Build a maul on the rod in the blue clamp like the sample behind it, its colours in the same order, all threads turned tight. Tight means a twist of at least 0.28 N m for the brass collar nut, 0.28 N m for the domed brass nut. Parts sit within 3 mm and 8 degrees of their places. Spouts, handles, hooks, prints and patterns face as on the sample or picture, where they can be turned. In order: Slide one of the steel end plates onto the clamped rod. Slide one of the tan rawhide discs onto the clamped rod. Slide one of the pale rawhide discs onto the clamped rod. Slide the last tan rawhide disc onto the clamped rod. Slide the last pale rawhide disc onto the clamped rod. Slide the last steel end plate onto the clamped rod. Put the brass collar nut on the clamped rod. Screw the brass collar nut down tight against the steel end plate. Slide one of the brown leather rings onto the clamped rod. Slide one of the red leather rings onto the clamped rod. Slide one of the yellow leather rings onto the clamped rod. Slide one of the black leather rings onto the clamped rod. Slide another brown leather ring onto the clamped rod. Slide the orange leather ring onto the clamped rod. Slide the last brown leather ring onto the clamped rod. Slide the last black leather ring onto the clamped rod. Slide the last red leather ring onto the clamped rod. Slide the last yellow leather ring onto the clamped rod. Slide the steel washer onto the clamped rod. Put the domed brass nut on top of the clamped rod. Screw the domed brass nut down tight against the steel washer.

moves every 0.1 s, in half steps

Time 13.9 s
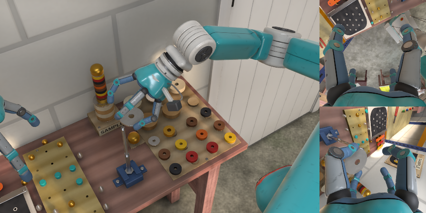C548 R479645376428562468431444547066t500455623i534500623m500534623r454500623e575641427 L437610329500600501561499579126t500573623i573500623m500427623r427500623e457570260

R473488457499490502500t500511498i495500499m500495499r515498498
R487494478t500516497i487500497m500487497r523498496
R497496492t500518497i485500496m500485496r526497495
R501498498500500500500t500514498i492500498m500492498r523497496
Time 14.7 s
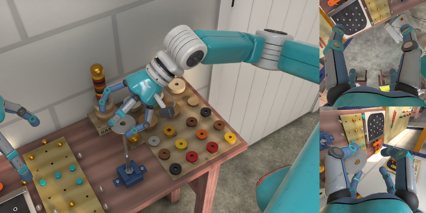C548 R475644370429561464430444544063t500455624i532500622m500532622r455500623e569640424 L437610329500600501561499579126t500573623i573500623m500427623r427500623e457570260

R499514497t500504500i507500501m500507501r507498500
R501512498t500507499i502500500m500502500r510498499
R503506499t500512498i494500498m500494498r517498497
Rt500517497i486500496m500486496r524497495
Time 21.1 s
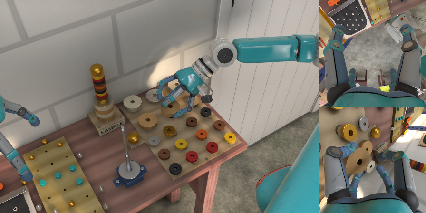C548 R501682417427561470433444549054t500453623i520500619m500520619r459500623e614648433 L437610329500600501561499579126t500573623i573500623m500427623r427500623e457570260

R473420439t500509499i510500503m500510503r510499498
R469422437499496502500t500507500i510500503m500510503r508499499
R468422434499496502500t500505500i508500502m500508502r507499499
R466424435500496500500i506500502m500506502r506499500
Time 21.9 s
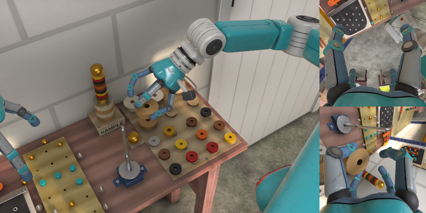C548 R486652389428561466431444546058t500453623i524500620m500524620r458500623e591638434 L437610329500600501561499579126t500573623i573500623m500427623r427500623e457570260

R458438429t500512499i498500500m500498500r516499497
R456446428500496500500t500509499i506500502m500506502r511498498
R459460432t500507500i509500503m500509503r508498499
R468478443t500506500i508500502m500508502r507498499
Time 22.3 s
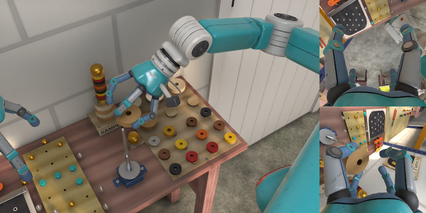C548 R477642374429561464429444544063t500452623i528500622m500528622r458500623e575633429 L437610329500600501561499579126t500573623i573500623m500427623r427500623e457570260

R478494460t500505500i507500501m500507501r506498500
R491498478r506498500
Rt500509499i498500499m500498499r511498498
Rt500513499i490500498m500490498r518498497
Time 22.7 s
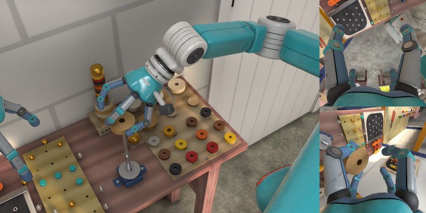C548 R475642370429561464430444544065t500453623i532500622m500532622r457500623e570633427 L437610329500600501561499579126t500573623i573500623m500427623r427500623e457570260

Rt500517497i485500495m500485495r524498494
R500498500t500516498i489500497m500489497r522498495
Rt500512499i499500500m500499500r516498497
R501502498t500508500i508500503m500508503r511498499
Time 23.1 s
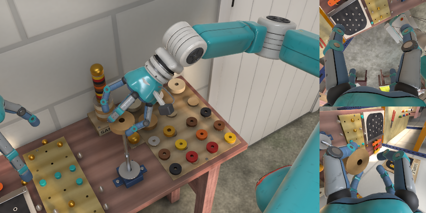C548 R475642370429561464430444544055t500453623i521500619m500521619r458500623e570633427 L437610329500600501561499579126t500573623i573500623m500427623r427500623e457570260

R502508501t500506500i511500503m500511503r508498499
R501512503t500505500i510500502m500510502r506498499e507502504
R501514503i507500501m500507501r505498499
R501518498t500506500i503500501m500503501r508498499
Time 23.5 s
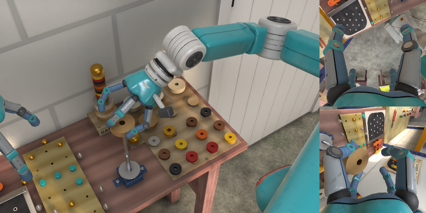C548 R474645371429561464430444544066t500452623i532500622m500532622r457500623e571634427 L437610329500600501561499579126t500573623i573500623m500427623r427500623e457570260

R501530498t500510499i495500499m500495499r514498498
R501544498t500515498i488500496m500488496r521498495
R503564499t500517497i486500495m500486495r524498494
R503578499t500514498i493500498m500493498r520498496
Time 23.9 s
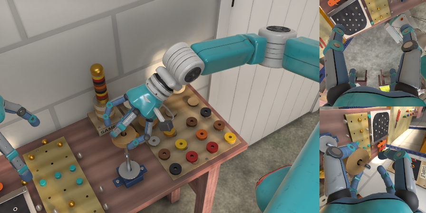C548 R474657371429561464430444544054t500453623i521500619m500521619r459500623e573640426 L437610329500600501561499579126t500573623i573500623m500427623r427500623e457570260

R503588499t500511499i503500502m500503502r514498498
R501590498t500508499i509500503m500509503r511498498
R501590498t500506500i510500503m500510503r508498499
R503584499t500505500i508500502m500508502r506498499
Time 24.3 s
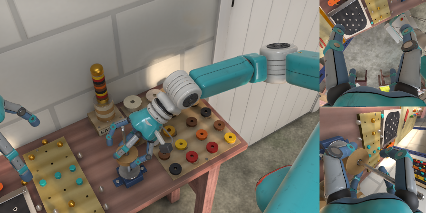C548 R474677371429561464430444544063t500452623i529500622m500529622r458500623e576651423 L437610329500600501561499579126t500573623i573500623m500427623r427500623e457570260

R503574499t500505500i506500501m500506501r505498499
R502558501t500506500i502500500m500502500r508498499
R503542499t500511499i495500499m500495499r514498498
R503522499t500505500i497500500m500497500r507499500
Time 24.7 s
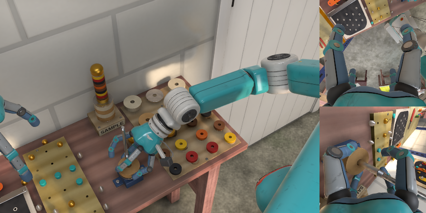C548 R474689370429561464430444544064t500453623i530500622m500530622r458500623e578657420 L437610329500600501561499579126t500573623i573500623m500427623r427500623e457570260

Rt500499500i501500500m500501500r499500500
Rt500498500i504500501m500504501r498500500
Rt500497500i505500501m500505501r497500500
Rt500496500i505500500m500505500r497500500
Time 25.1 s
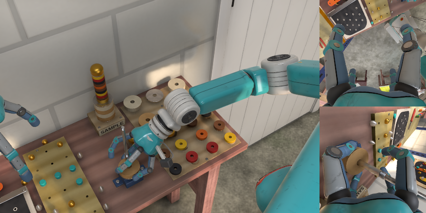C548 R474689370429561464430444544069t500450623i533500623m500533623r455500623e579658420 L437610329500600501561499579126t500573623i573500623m500427623r427500623e457570260

Rt500491500i513500500m500513500r492500500
Rt500488500i520500501m500520501r488500500
Rt500494500i518500501m500518501r492500500
Rt500501500
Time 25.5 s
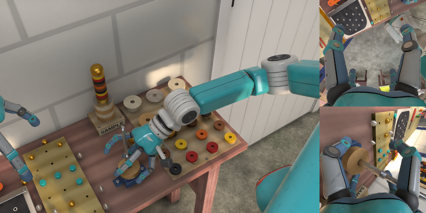C548 R475689371429561464430444544096t500440623i550500624m500550624r445500623e579658420 L437610329500600501561499579126t500573623i573500623m500427623r427500623e457570260

Rt500505500
R507496504
R520496513498500504500
R536494530497500505500e545492525
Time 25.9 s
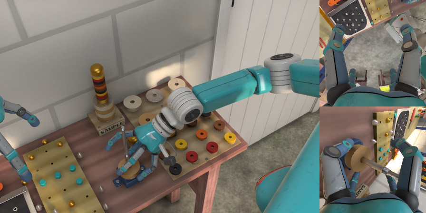C548 R477689373428560464431444545096t500445623i554500624m500554624r445500623e581658421 L437610329500600501561499579126t500573623i573500623m500427623r427500623e457570260

R551492551496500507500i501500500
R558488568497498510500
R557488578495498511500
R550484586495500511500
